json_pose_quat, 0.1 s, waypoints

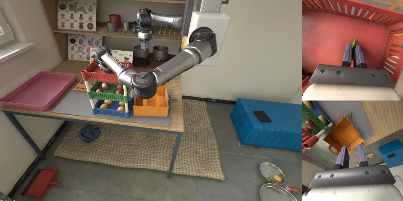R 357 -82 425, 0 0 -100, -49 -87 0, 24. L 558 134 331, -5 -49 -87, -99 10 0, 10. Base. Camera 307 997 813, -1 -77 -63, -100 -2 4
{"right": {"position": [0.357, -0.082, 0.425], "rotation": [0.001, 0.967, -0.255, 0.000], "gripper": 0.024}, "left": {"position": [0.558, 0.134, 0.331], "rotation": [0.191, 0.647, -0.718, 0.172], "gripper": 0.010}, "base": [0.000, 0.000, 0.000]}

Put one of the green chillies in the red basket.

{"right": {"position": [0.357, -0.081, 0.425]}, "left": {"position": [0.558, 0.134, 0.330], "rotation": [0.191, 0.646, -0.718, 0.173], "gripper": 0.024}, "base": [0.000, 0.000, -0.001]}
